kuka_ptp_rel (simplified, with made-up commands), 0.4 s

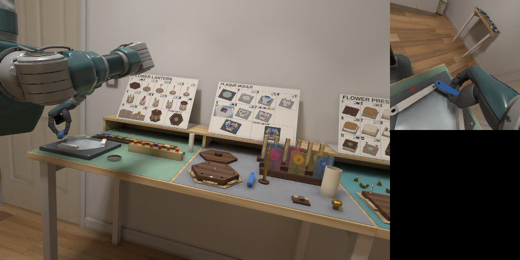R joints 106 -2 -112 93 -47 47 123, 350 216 71, 6 -7 -100, -65 76 -10, 12, tips 16 31 125, 24 58 126, 6 59 126, -10 43 56, -22 42 51. Torso joints 659. Base. Camera -257 -688 334, 89 41 -20, 44 -89 10

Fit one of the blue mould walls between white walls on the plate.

PTP_REL {A1 -0.83, A2 0.20, A3 0.42, A4 0.03, A5 -1.55, A6 0.26, A7 0.83}
GRIP(0.0)
SET_torso({t1 1.0})
